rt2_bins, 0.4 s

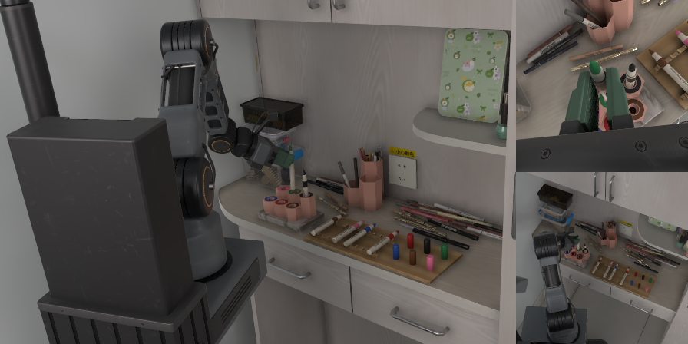R 567 -17 173, 52 -68 -53, -80 -61 0, 12. Base. Camera -865 -592 776, 84 39 -38, 37 -92 -11

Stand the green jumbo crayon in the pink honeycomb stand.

0 129 128 95 125 125 128 255 128 128 128
